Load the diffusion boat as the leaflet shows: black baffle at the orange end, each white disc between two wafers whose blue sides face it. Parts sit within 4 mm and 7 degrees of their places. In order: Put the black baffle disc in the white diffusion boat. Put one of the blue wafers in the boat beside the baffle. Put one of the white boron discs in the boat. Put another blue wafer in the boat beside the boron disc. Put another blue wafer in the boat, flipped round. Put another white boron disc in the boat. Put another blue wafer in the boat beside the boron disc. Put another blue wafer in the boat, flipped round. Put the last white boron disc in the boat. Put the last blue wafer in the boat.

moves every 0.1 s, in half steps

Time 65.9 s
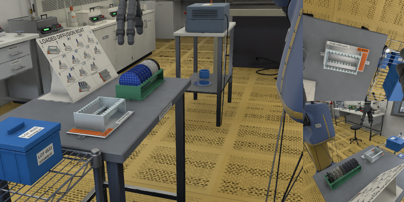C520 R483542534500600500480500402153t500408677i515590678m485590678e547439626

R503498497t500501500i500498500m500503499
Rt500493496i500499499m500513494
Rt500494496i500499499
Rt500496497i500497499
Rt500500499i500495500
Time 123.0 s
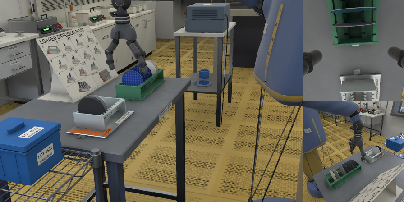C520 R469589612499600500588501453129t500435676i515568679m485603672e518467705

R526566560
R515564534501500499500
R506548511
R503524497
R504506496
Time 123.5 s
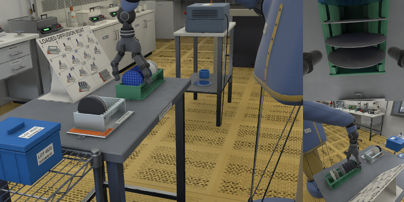C520 R472603621500600500589500453129t500435676i515568679m485603672e516475712

hold
hold
hold
hold
hold
R501496496
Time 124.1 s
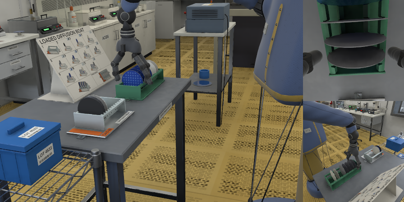C520 R472603621500600500588500453129t500435676i515568679m485603672e516475712

hold
hold
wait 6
Rt500508501i500493501
hold
Rt500508501i500493501
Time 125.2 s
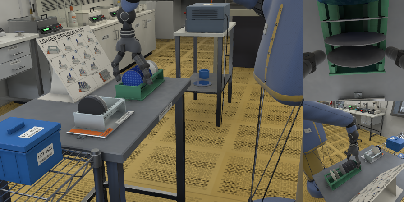C520 R472603621500600500589500453119t500441677i515563679m485603672e516475712

Rt500505500i500494500
Ri500495500
Ri500493501
Rt500503500
Rt500504500i500493500
hold
Rt500505500
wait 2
R503486497
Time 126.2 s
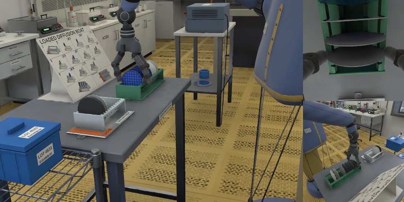C520 R472603621500600500588500453115t500445677i515561679m485603672e516475712

R503474497
R504478498
R504490498
hold
R500498497
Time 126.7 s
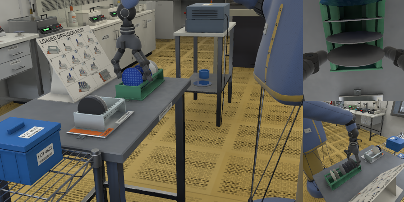C520 R472600621500600500589500453115t500444677i515560679m485603672e517473712

R501494499
R503478497
R504458496e511478500
R503430494e520462497
R498410487e525454491
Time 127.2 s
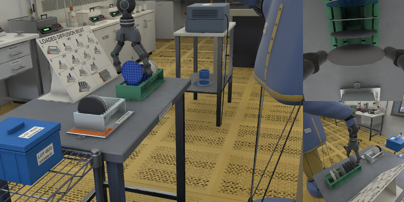C520 R472592620500600500589500453115t500444677i515560679m485603672e520468712

R489408465e515458470
R479420441e498466443
R469438419e485474423
R466456408e479484411
R466470405e475494407
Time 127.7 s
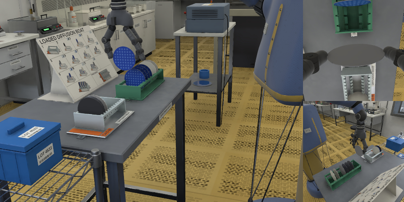C520 R466574604500600500589500454115t500444677i515560679m485603672e520459697

R465478403e473500406
R463488402e473508403
R465498401e475514402
R465506401e476520400
R465512401e476524400
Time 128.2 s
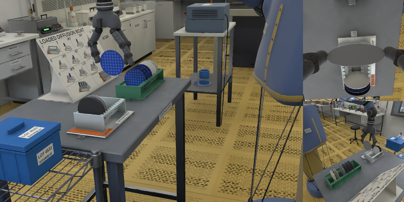C520 R457572579501600500588499453115t500444677i515560679m485603672e515460670

R465522403500502503500
R466528405
R468540409
R471550414
R474564426
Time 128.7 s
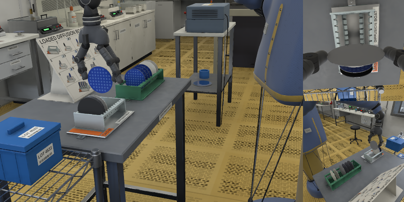C520 R448583553501600501588499453115t500444677i515560679m485603672e510470644

R479572441e483558437
R488566464
R495548485
R500524497
hold
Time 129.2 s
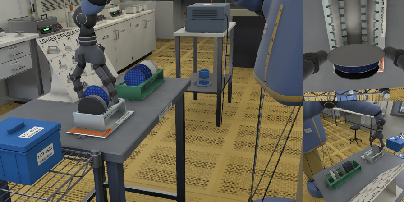C520 R445596546500600500588500453115t500444677i515560679m485603672e507480634

hold
R503498500
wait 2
R503498500
R504498501
hold
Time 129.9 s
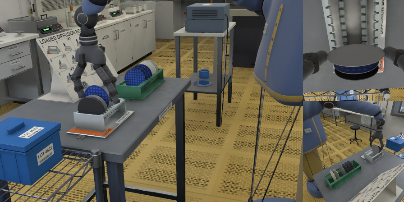C520 R445596546500600500588500453115t500444677i515560679m485603672e507480635

hold
R501498499
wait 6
R501510499
R501522499
R501528499500498500500
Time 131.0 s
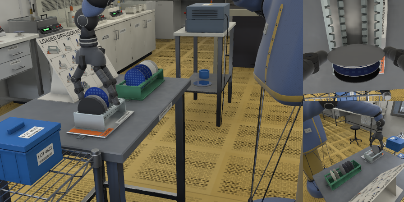C520 R445598546500600500588500453115t500444677i515560679m485603672e506481635

R501524499
R503518500
R504514498
hold
hold
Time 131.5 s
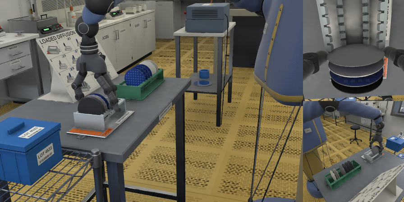C520 R445603546500600500588500453115t500444677i515560679m485603672e505484635

hold
Rt500496500i500505500
Rt500495500i500507499
Rt500495500i500507499
Rt500495500i500505500
